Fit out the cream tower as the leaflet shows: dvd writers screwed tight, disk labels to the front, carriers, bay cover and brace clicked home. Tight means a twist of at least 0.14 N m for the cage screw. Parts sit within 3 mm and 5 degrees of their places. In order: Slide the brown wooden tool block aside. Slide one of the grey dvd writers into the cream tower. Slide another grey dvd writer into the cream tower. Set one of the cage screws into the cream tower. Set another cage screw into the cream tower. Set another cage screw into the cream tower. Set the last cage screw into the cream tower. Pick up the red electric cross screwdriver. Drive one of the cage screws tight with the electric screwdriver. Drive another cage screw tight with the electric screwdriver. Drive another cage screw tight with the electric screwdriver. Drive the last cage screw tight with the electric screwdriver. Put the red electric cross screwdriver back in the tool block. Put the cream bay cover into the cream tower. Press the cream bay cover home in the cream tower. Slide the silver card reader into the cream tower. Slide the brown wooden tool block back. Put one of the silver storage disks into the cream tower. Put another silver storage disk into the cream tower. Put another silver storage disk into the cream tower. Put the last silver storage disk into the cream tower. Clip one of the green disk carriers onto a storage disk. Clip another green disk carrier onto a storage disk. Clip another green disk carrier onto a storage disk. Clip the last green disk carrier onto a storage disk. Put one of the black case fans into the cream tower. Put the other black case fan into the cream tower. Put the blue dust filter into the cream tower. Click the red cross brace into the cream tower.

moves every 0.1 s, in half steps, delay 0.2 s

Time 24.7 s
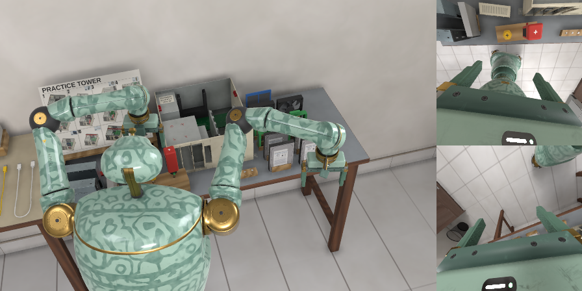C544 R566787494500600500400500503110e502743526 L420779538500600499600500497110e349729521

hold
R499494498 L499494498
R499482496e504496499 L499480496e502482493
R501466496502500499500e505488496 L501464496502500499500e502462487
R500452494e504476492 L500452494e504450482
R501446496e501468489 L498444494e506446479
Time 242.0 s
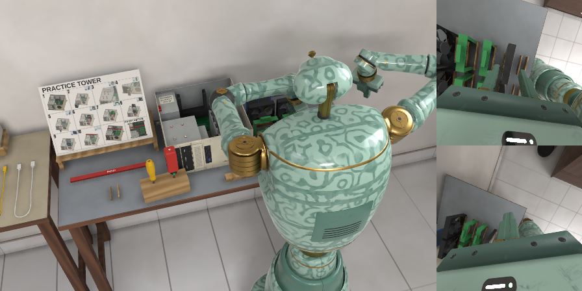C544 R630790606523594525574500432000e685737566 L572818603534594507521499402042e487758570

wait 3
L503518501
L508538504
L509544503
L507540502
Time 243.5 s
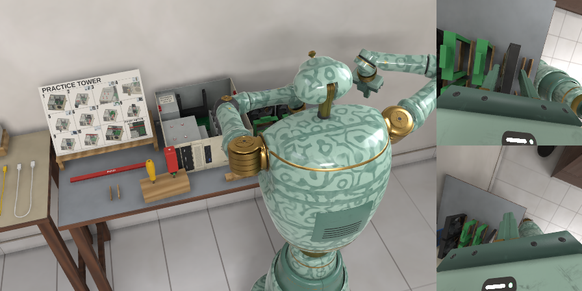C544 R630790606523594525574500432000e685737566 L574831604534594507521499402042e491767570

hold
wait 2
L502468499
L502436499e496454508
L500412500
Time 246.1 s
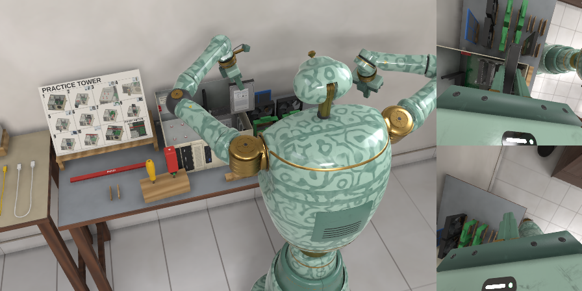C544 R630790606523594525574500432000e685737566 L504780617534594506521499402020e451742551

L480550503
L496530499
L499508498
hold
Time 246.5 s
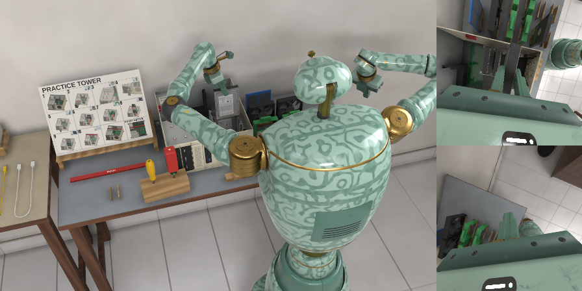C544 R630790606523594525574500432000e685737566 L491790620534594507521499402020e448747548

hold
hold
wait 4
L501514497
L501536497500498500500
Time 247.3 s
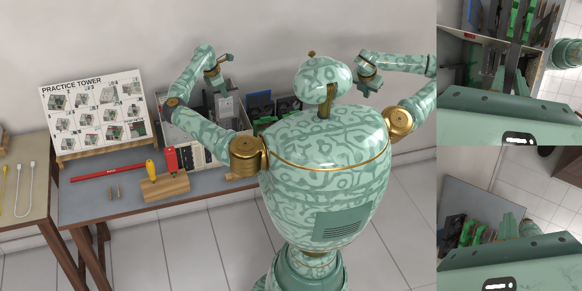C544 R630790606523594525574500432000e685737566 L491791620534594507521499402020e448748548

L499552496
L499558498
L499568498
L499576498
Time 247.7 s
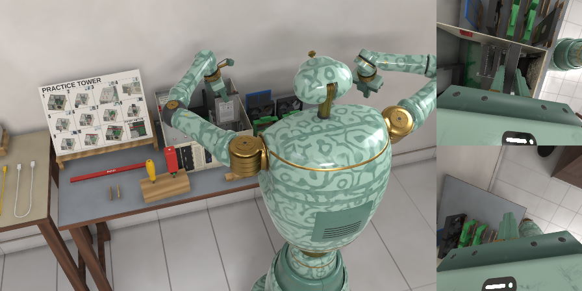C544 R630790606523594525574500432000e685737566 L492797620534594507522499402020e448752548

L499578498
L499576498
L499566498
L499552498
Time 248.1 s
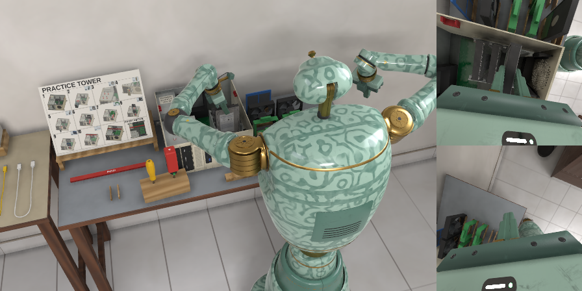C544 R630790606523594525574500432000e685737566 L491815619534594507522499402020e448761547

L499536498
L499524498
L499510498
hold
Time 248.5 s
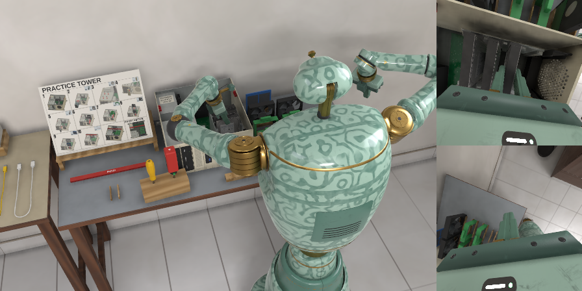C544 R630790606523594525574500432000e685737566 L491828619534594507522499402020e450768547

hold
L502500499500500500510
L502500499500500500508
hold
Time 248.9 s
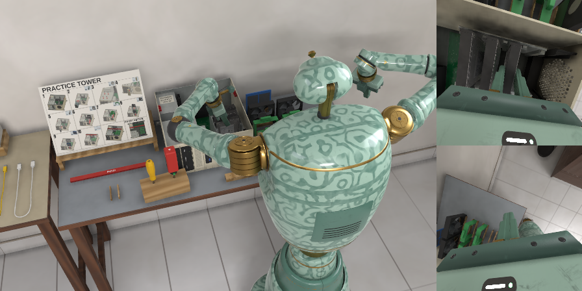C544 R630790606523594525574500432000e685737566 L491829619534594507522499402020e450768547

hold
L499484498
L499454498e492472501
L509428495e489458499
